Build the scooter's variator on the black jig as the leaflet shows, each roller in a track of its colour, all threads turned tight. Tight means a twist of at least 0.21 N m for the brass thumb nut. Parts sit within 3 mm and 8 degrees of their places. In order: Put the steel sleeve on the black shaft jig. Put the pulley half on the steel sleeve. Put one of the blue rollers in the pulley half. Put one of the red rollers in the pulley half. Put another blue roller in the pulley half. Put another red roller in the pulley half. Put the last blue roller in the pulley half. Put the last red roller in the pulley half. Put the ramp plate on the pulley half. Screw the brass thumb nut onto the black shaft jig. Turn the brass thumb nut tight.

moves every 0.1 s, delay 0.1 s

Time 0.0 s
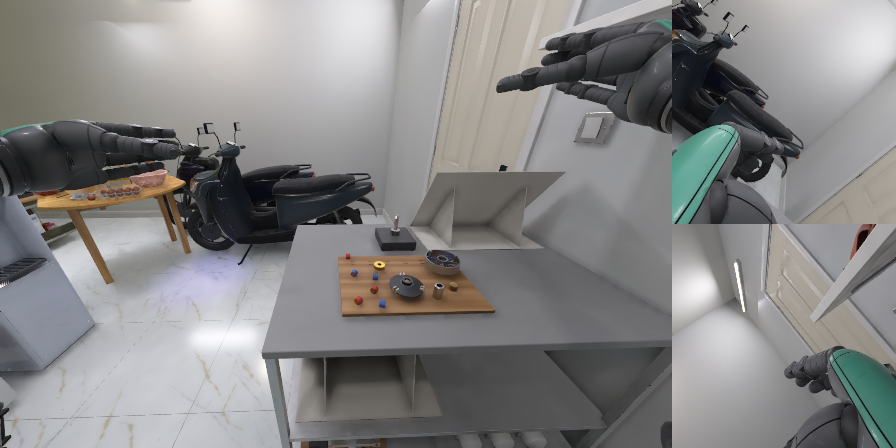C525 R560486330443496582576460551096t515488623i521606624m504606625r487607622l472604602e596579267 L441508330582509556556508417096t515512623i521394624m504394625r487393622l472396602e415591266 E499513

hold
Lm500502500
Li498500500m500519499r500511501l500502501
Li496500500m500544485r500542494l502524507
Li495500500m502555462r502563467l506554496
Lm502540456r503550448l507561468
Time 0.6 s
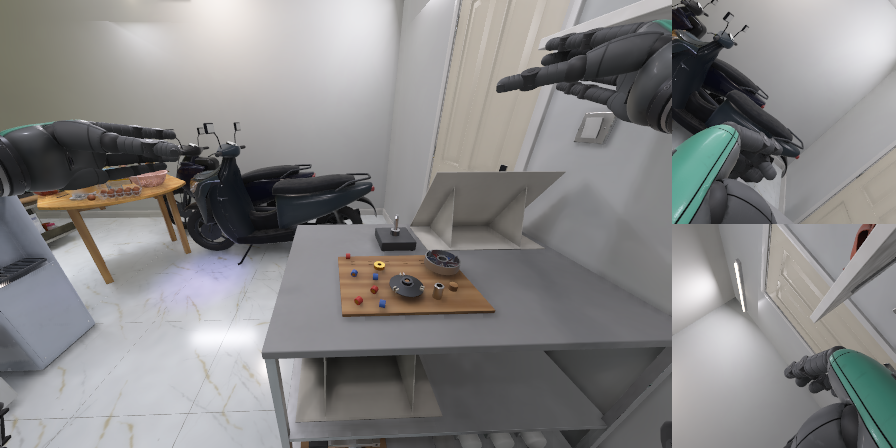C525 R560486330443496582576460551096t515488623i521606624m504606625r487607622l472604602e596579267 L441508330582509556556508418085t515512623i518395624m504428617r487423620l473411608e415591266 E499513

Li498500500r502523457l505538455
Ll501511465
Lm500501494l500500486
Lm500500495r500500498l501500497
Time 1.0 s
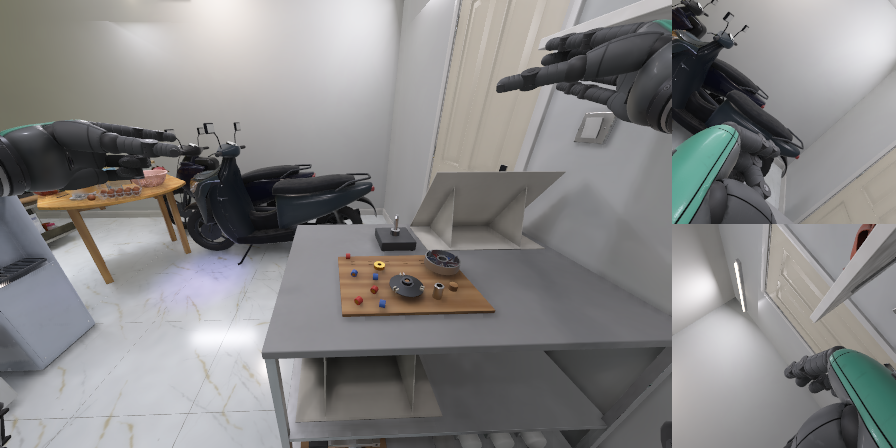C525 R560486330443496582576460551096t515488623i521606624m504606625r487607622l472604602e596579267 L441508330582509557556508418071t515512623i515395624m506457579r490461570l478462564e415591266 E499513

R500497499 L500497499r500500498l501500498
R500491498e490496503 L500492498r500500498e499492498
R500485497501500500500e483492503 L500485498501500500500r500500498e500485494
R500478496e482486500 L500478497l500500499e501479492
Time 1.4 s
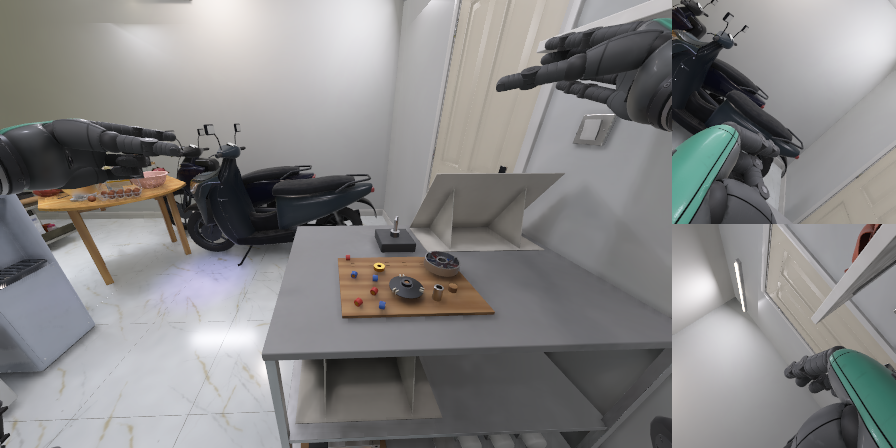C525 R560485330443496582576460551096t515488623i521606624m504606625r487607622l472604602e595580269 L441508330582509556556508418072t515512623i515395624m506456574r490461568l479462561e414591267 E499513

R500475497e484481500 L500475498e500475493
R500472499e484477501 L500473499r500499499l500499499e500472495
R500475500e486478500 L500475500e501474495
R500478501e489480497 L500478500r500499499e501477494
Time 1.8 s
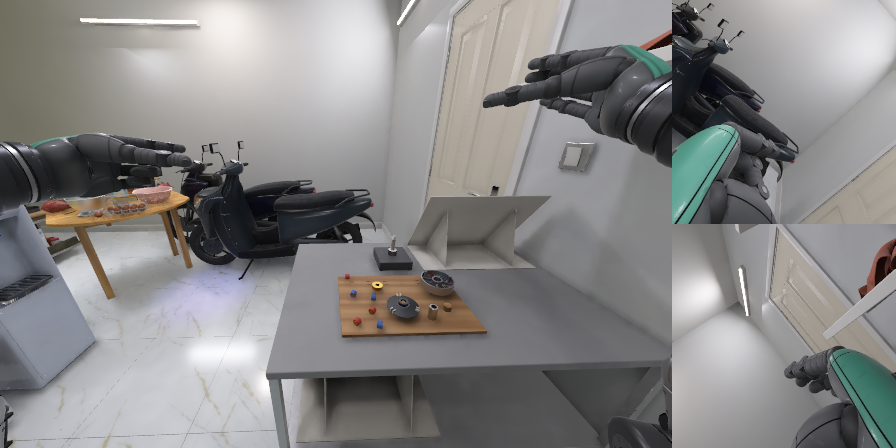C522 R560485335443495582576460551096t515488623i521606624m504606625r487607622l472604602e588583276 L440508335582508557556509418072t515512623i515395624m506456574r490460567l479461560e414592270 E499513

R500479500e490481496 L500480500e501478493
R500479500e490481496 L500479500e502478493
R501479500e491481496 L500479500e502477494
R500479500e491480496 L500479500e501478494
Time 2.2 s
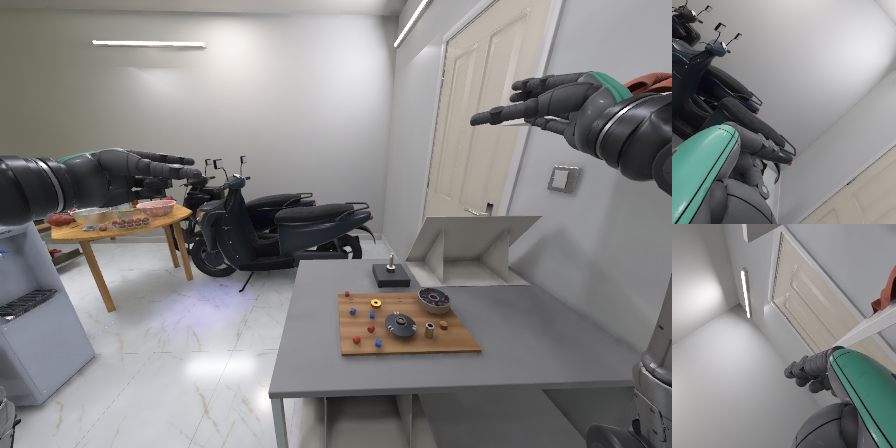C519 R560487340443495582576460551096t515488623i521606624m504606625r487607622l472604602e583586279 L440510340582508556556509417072t515512623i515395624m506456574r490460566l479461560e415593272 E499513

R500480501e491481496 L500480501e501478494
R500480501e491481496 L500480501e502478494
R500479501e490480497 L500480501e502478495
R500478501e490479498 L500479500e501477496
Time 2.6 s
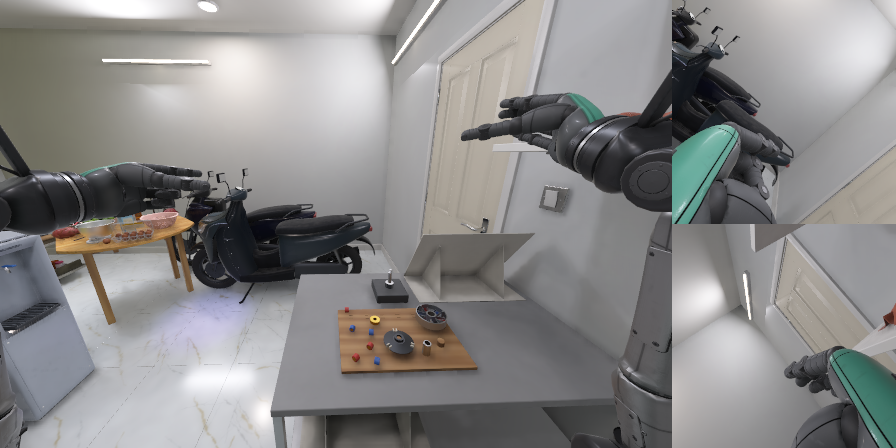C517 R560489344443495582576460551096t515488623i521606624m504606625r487607622l472604602e579588281 L440512344582508556556509417072t515512623i515395624m506456574r490460566l479461560e416594274 E499513

R500480501e489480498 L500480500e501478496
R500482501e489482498 L500481501e501479496
R500484501e488484497 L500484501499500500500e501481495
R500487501e488487495 L500488501e502484492
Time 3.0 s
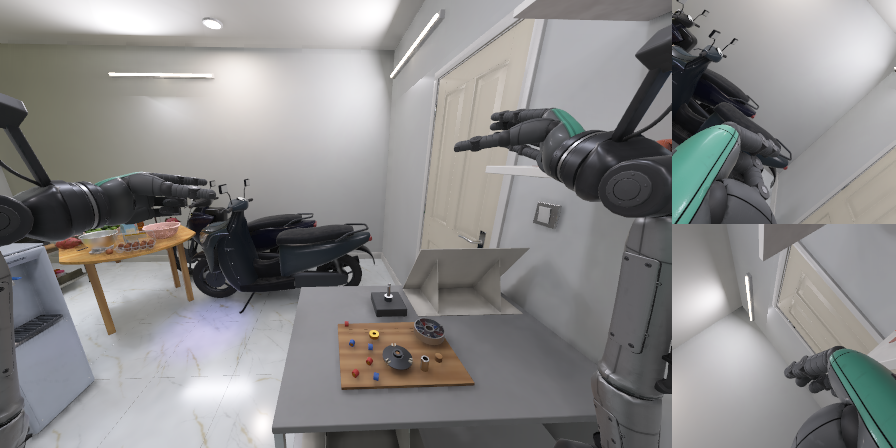C516 R560491348443496582576460551096t515488623i521606624m504606625r487607622l472604602e575589284 L440513348582509556556509418072t515512623i515395624m506456574r490460566l479461560e416595275 E499513

R500493501e488493497 L500494501e502491494
Re491498500
R500501501499500500500
hold
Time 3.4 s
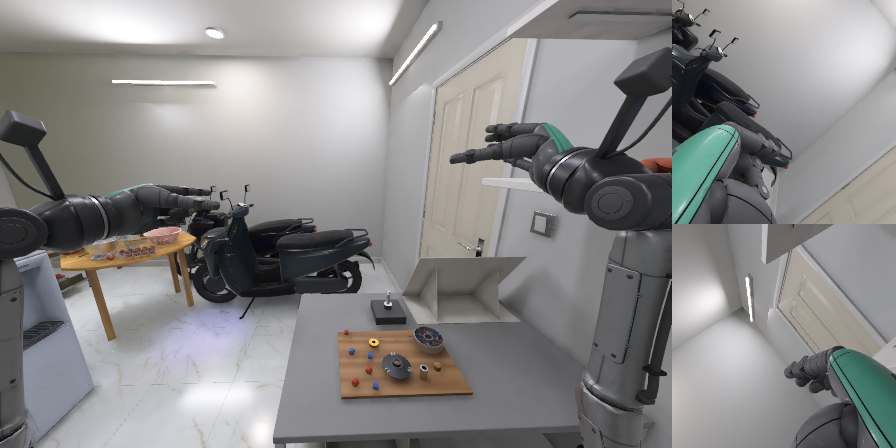C515 R560493350443496582576460551096t515488623i521606624m504606625r487607622l472604602e570591284 L440516350582509556556508417072t515512623i515395624m506456574r490460566l479461560e417596275 E499513

R500499500
hold
B501503499
B504511498
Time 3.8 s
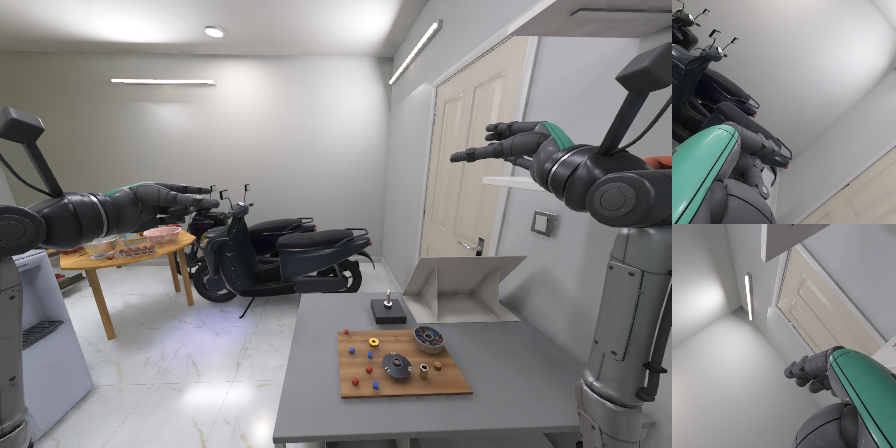C515 R560493350443496582576460551096t515488623i521606624m504606625r487607622l472604602e570590284 L440516350582509556556508417072t515512623i515395624m506456574r490460566l479461560e416595275 E499513

B508522495
B512533493
B516543491
B519551489
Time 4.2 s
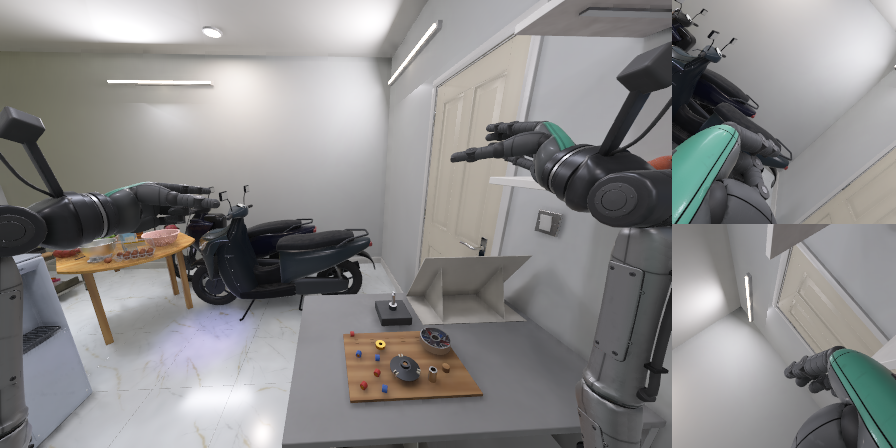C515 R560493350443496582576460551096t515488623i521606624m504606625r487607622l472604602e571590284 L440515350582509556556508417072t515512623i515395624m506456574r490460566l479461560e417595274 E499513

B521556487
B522560486
B523563486
B524563486
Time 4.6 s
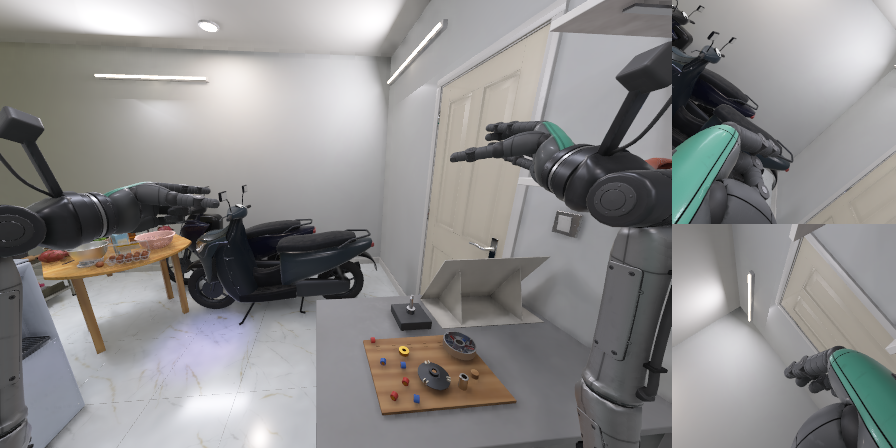C515 R560493350443496582576460551096t515488623i521606624m504606625r487607622l472604602e573590284 L440515350582509556556508417072t515512623i515395624m506456574r490460566l479461560e419595273 E499513

B523560487
L500500501 B521556488
B518550489
B516542491
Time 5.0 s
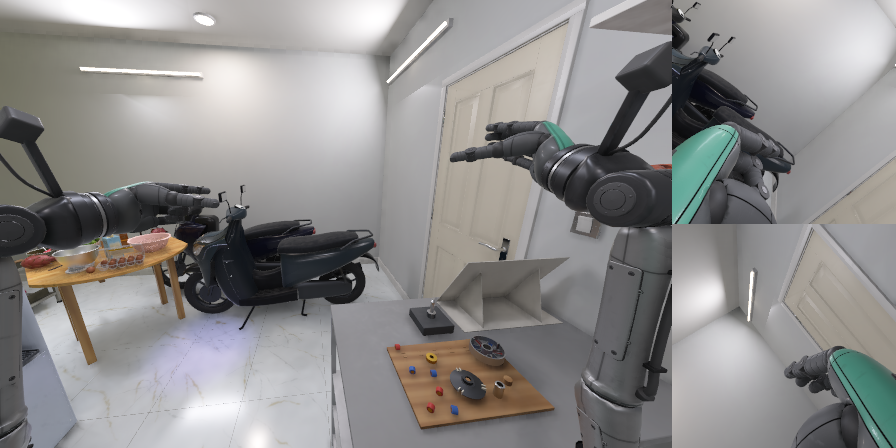C515 R560493350443497582576460551096t515488623i521606624m504606625r487607622l472604602e574590283 L440516350582509556556508417072t515512623i515394624m506456574r490460566l479461560e420595273 E499513

B512533493
B508522495
B503511498
B501504498
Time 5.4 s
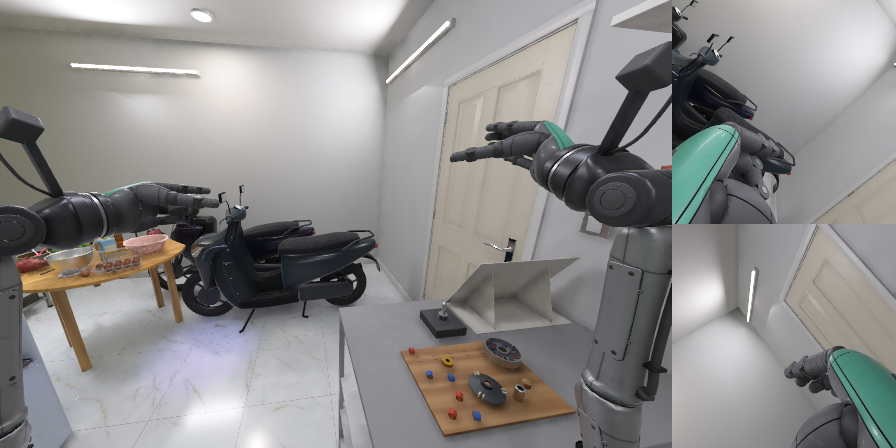C515 R560493350443497582576460551096t515488623i521606624m504606625r487607622l472604602e572590284 L440516350582509556556508417072t515512623i515394624m506456574r490460566l479461560e418595274 E499513

B499503495
B499506491
B499509486
B499512482
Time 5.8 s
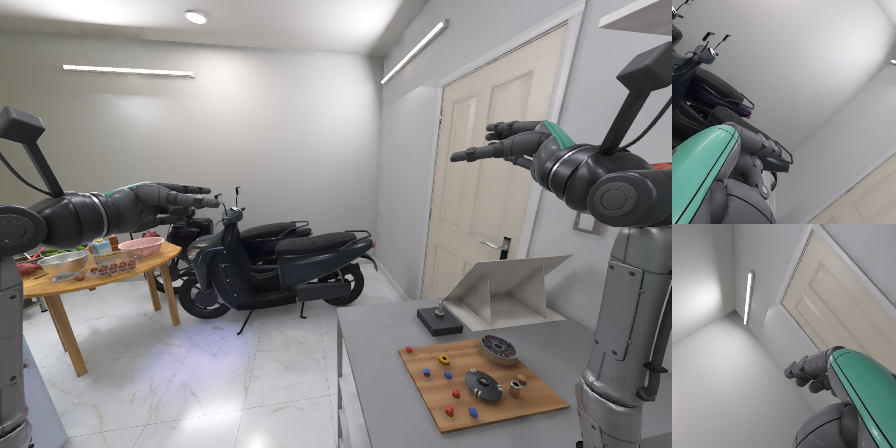C515 R560493350443496582576460551096t515488623i521606624m504606625r487607622l472604602e569590285 L440515350582509556556508417072t515512623i515394624m506456574r490460566l479461560e415595275 E499513

B498515478
B498519473
B498521468
B498524465
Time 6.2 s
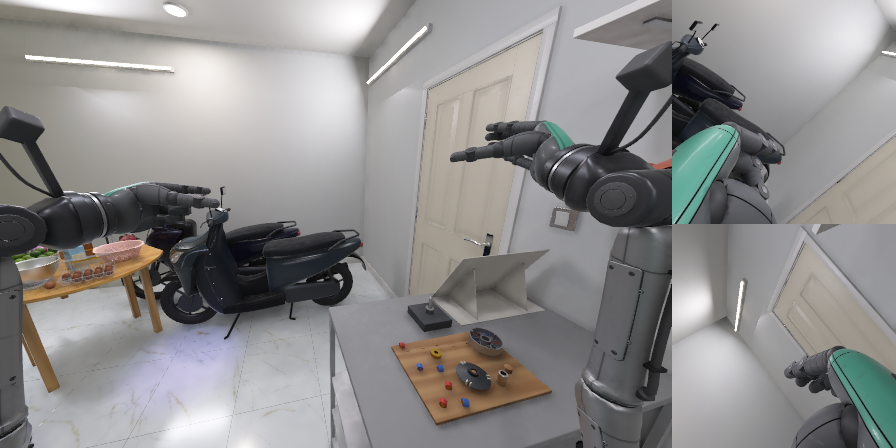C515 R560493350443496582576460551096t515488623i521606624m504606625r487607622l472604602e570590285 L440515350582509556556508417072t515512623i515394624m506456574r490460566l479461560e417595274 E499513

B497527461
B497530457
B497532453
B497535449
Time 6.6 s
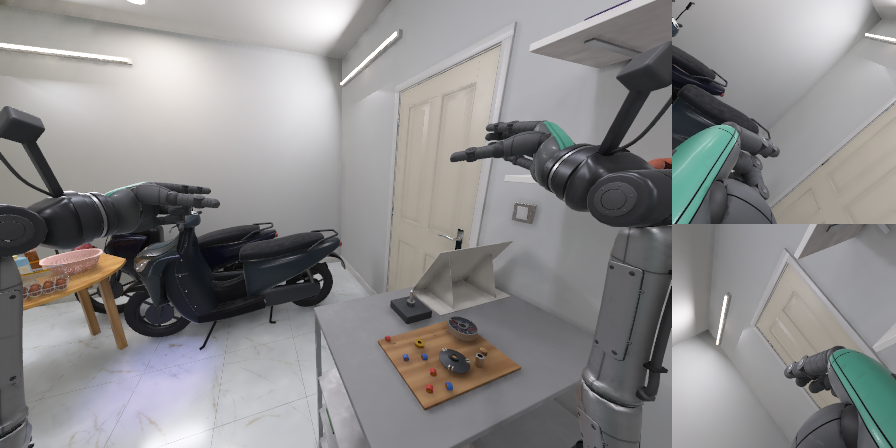C515 R560493350443496582576460551096t515488623i521606624m504606625r487607622l472604602e571590286 L440515350582509556556508417072t515512623i515394624m506456574r490460566l479461560e417595274 E499513

B497538446
B497540443
B497542439
B497544436
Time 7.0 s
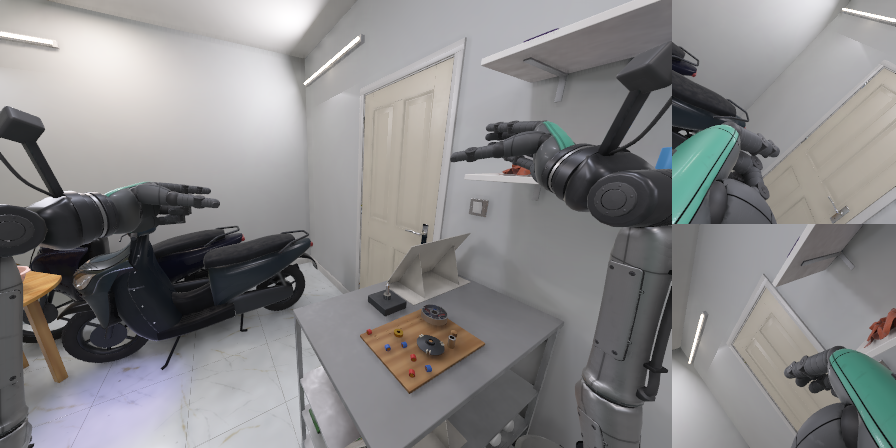C515 R560493350443496582576460551096t515488623i521606624m504606625r487607622l472604602e571590286 L440515350582509556556508417072t515512623i515394624m506456574r490460566l479461560e417595273 E499513

B497546433
B497548430
B497550428
B497552426
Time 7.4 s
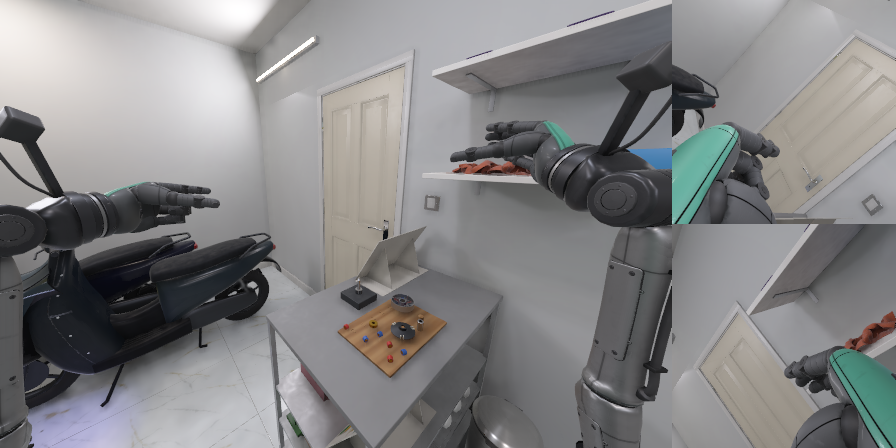C515 R560493350443496582576460551096t515488623i521606624m504606625r487607622l472604602e571590287 L440515350582509556556508417072t515512623i515394624m506456574r490460566l479461560e417595273 E499513

B497553423
B497555421
B497556419
B497557418
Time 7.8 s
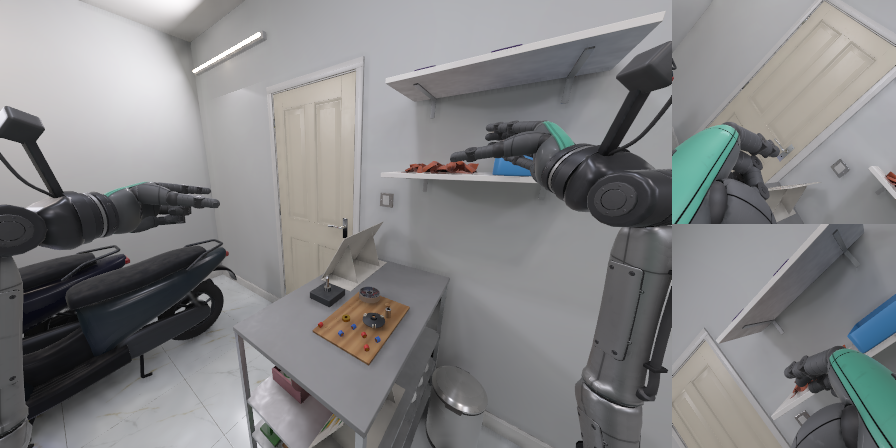C515 R560493350443496582576460551096t515488623i521606624m504606625r487607622l472604602e571590287 L440515350582509556556508417072t515512623i515394624m506456574r490460566l479461560e418595273 E499513

B497557417
B497558415
B497559414
B497560414
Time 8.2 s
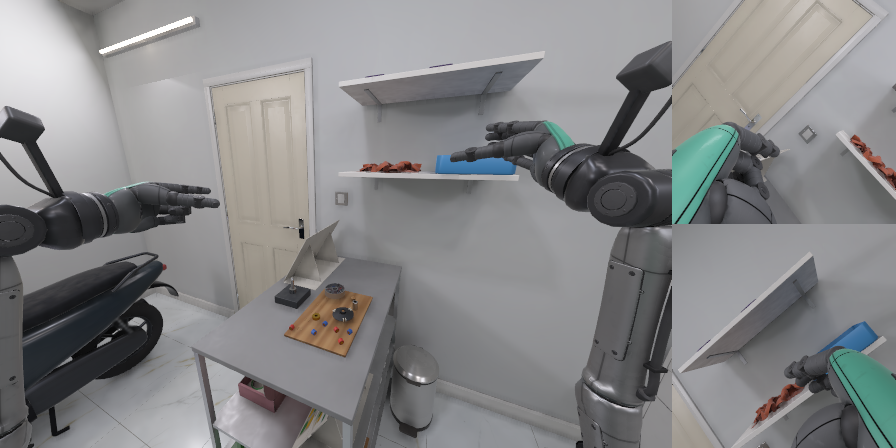C515 R560493350443496582576460551096t515488623i521606624m504606625r487607622l472604602e571590287 L440515350582509556556508417072t515512623i515394624m506456574r490460566l479461560e418595273 E499513

B497560413
B497560413
B497561413
B497561413
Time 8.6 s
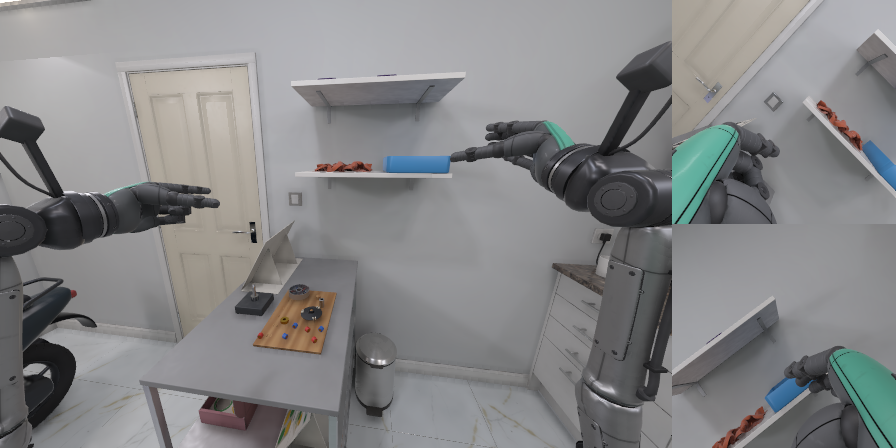C515 R560493350443496582576460551096t515488623i521606624m504606625r487607622l472604602e571590287 L440515350582509556556508417072t515512623i515394624m506456574r490460566l479461560e418595273 E499513

B497560413
B497559414
B497559415
B497558416
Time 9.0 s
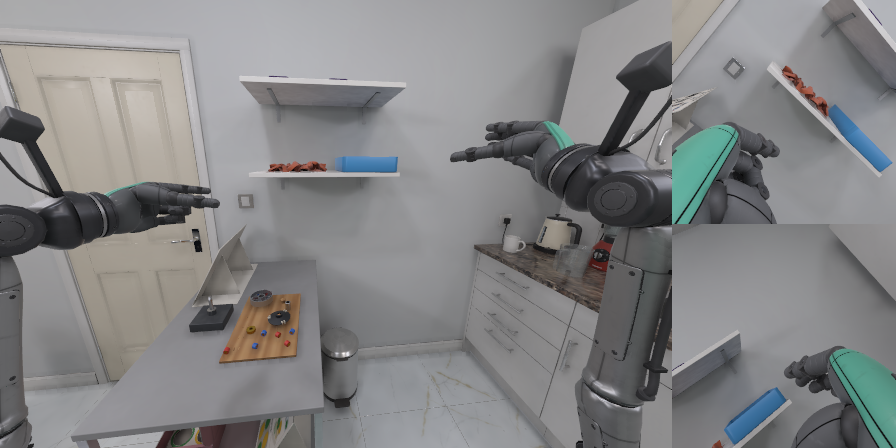C515 R560493350443496582576460551096t515488623i521606624m504606625r487607622l472604602e571590287 L440515350582509556556508417072t515512623i515394624m506456574r490460566l479461560e418595273 E499513

B497557418
B497556419
B497555421
B497553423
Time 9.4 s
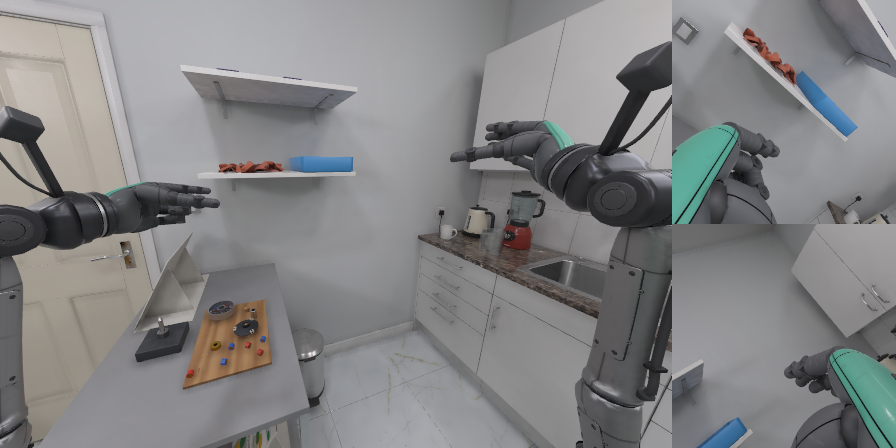C515 R560493350443496582576460551096t515488623i521606624m504606625r487607622l472604602e571590287 L440515350582509556556508417072t515512623i515394624m506456574r490460566l479461560e418595273 E499513

B497552425
B497550427
B497549429
B497547432
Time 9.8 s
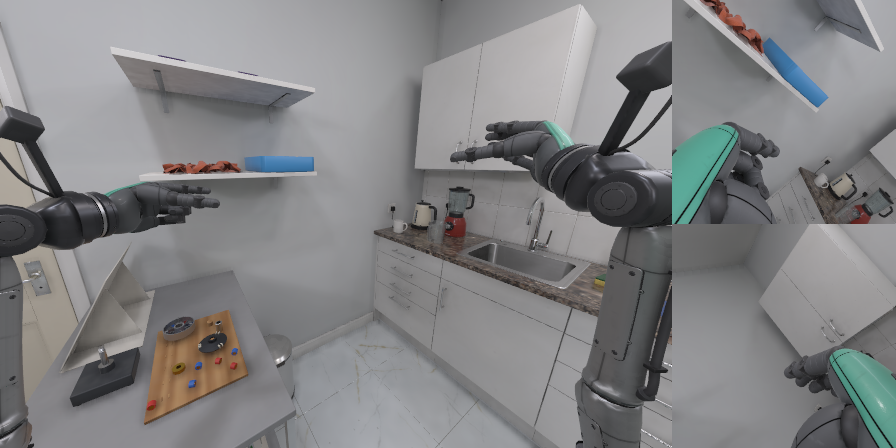C515 R560493350443496582576460551096t515488623i521606624m504606625r487607622l472604602e571590287 L440515350582509556556508417072t515512623i515394624m506456574r490460566l479461560e418595273 E499513

B497545435
B497542439
B497540442
B497538445
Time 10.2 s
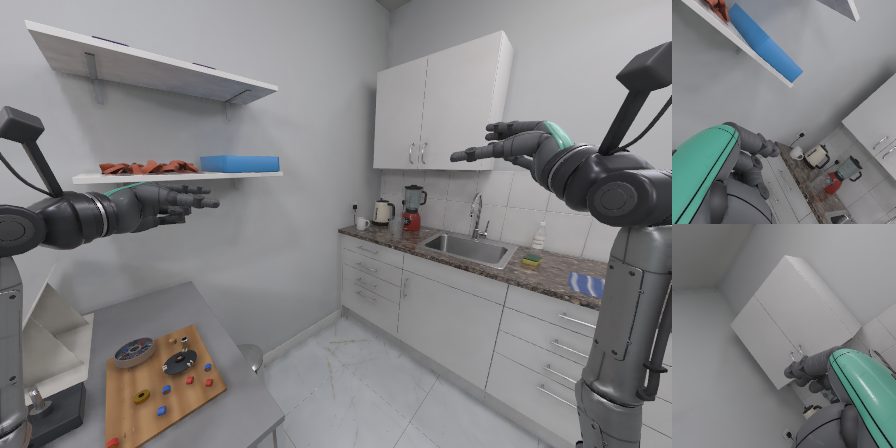C515 R560493350443496582576460551096t515488623i521606624m504606625r487607622l472604602e571590286 L440515350582509556556508417072t515512623i515394624m506456574r490460566l479461560e418595273 E499513

B497536448
B497533452
B497531456
B497528459
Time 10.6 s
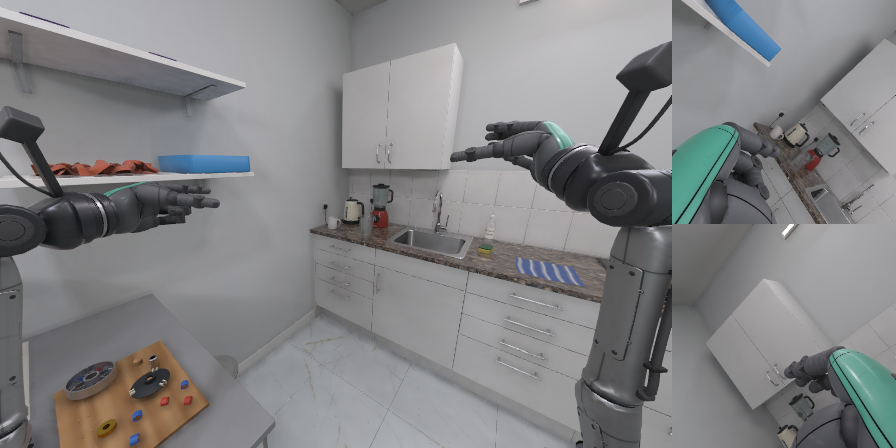C515 R560493350443496582576460551096t515488623i521606624m504606625r487607622l472604602e571590286 L440515350582509556556508417072t515512623i515394624m506456574r490460566l479461560e418595274 E499513

B498525463
B498522468
B498520472
B498516476
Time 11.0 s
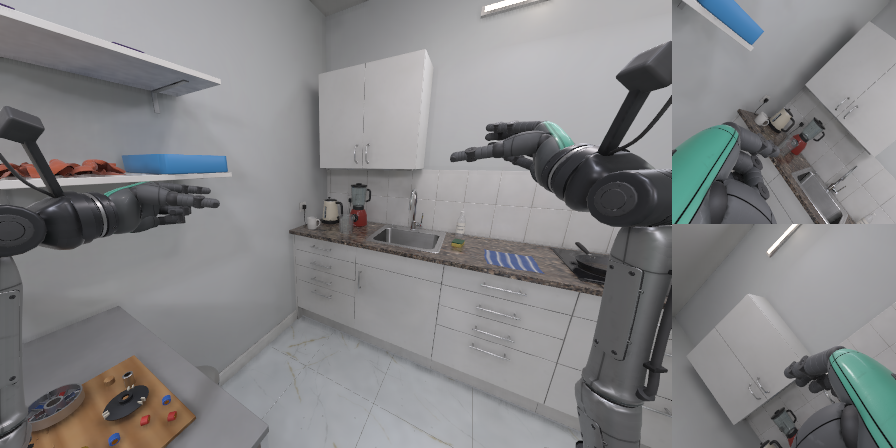C515 R560493350443496582576460551096t515488623i521606624m504606625r487607622l472604602e571590285 L440515350582509556556508417072t515512623i515394624m506456574r490460566l479461560e417595274 E499513

B499513480
B499511485
B499508489
B499504494
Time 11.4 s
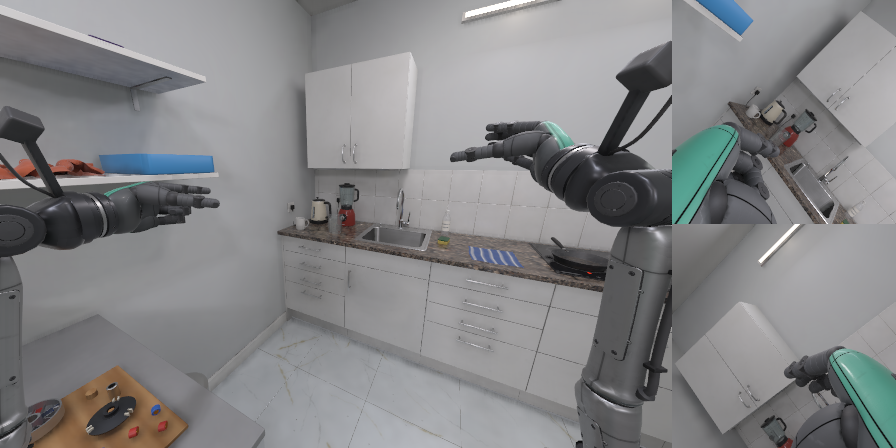C515 R560493350443496582576460551096t515488623i521606624m504606625r487607622l472604602e571590285 L440515350582509556556508417072t515512623i515394624m506456574r490460566l479461560e417595275 E499513

hold
hold
hold
hold
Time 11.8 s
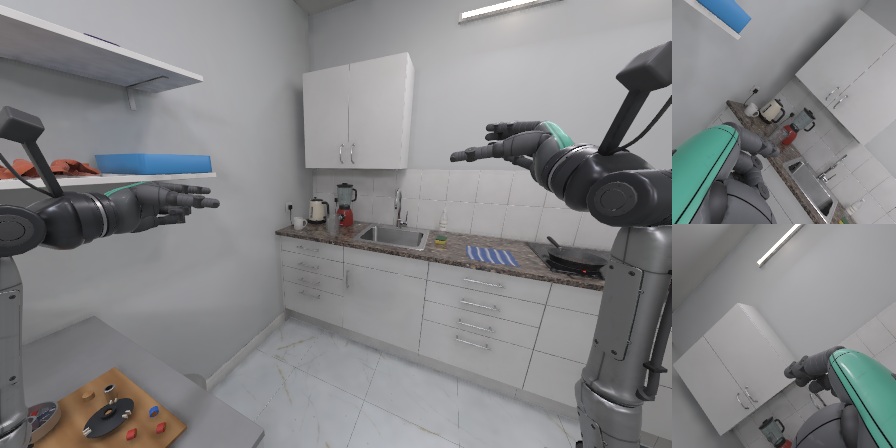C515 R560493350443496582576460551096t515488623i521606624m504606625r487607622l472604602e570590284 L440515350582509556556508417072t515512623i515394624m506456574r490460566l479461560e416595275 E499513

hold
hold
hold
hold
E504501
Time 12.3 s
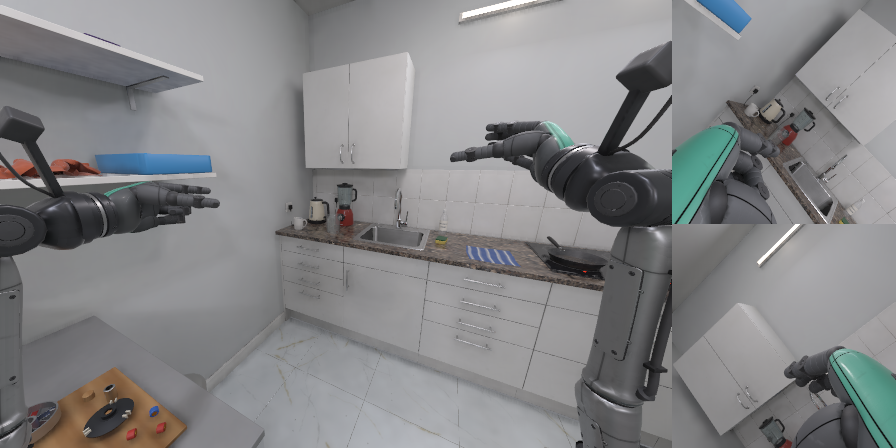C515 R560493350443496582576460551096t515488623i521606624m504606625r487607622l472604602e570590284 L440515350582509556556508417072t515512623i515394624m506456574r490460566l479461560e417595275 E499513

E521508
E549520
E584535
E615548
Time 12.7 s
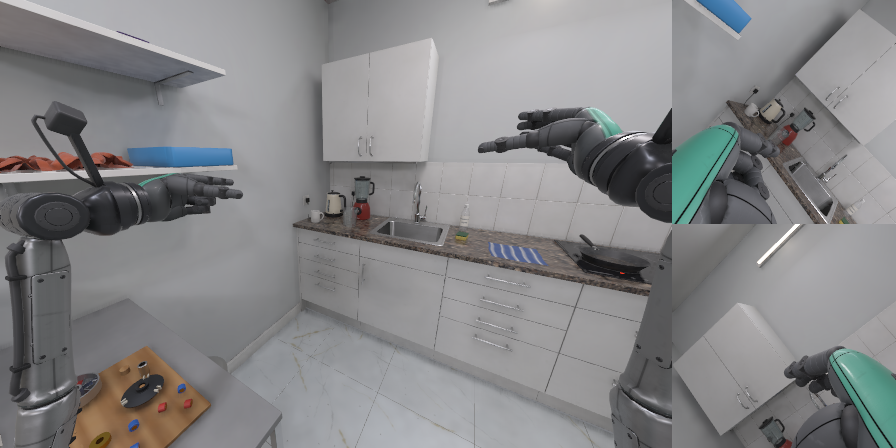C518 R574492342452496588581460542096t515488623i521606624m504606625r487607622l472604602e576589276 L455514355588509547546508412072t515512623i515394624m506456574r490460566l479461560e423594284 E506516

E637557
E646560
E643559
E626552
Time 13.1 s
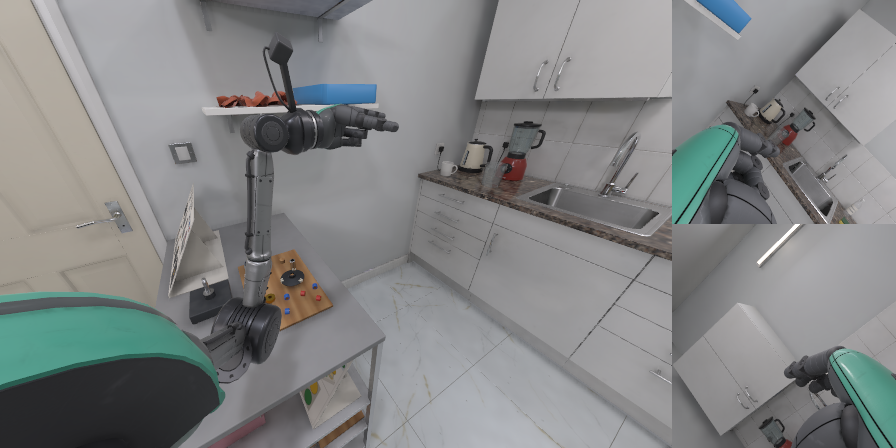C531 R625486284507496600591460492096t515488623i521606624m504606625r487607622l472604602e591584227 L531509359599509492492508401072t515512623i515394624m506456574r490460566l479461560e466589316 E538529

E599541
E563526
hold
hold
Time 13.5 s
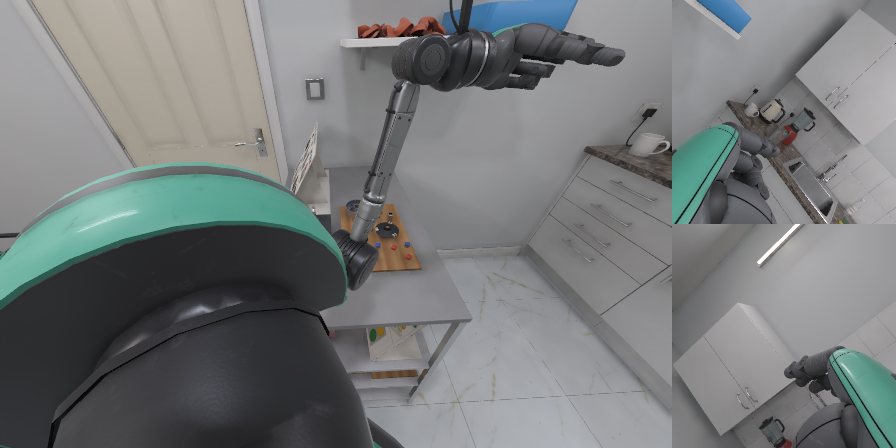C540 R638483230546496589581460456096t515488623i521606624m504606625r487607622l472604602e584580191 L582505336588509454453508412072t515512623i515394624m506456574r490460566l479461560e504585323 E562539

hold
hold
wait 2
L498508506499498502500t500498500i500501500
L495518514497496504500t500493502i500507502
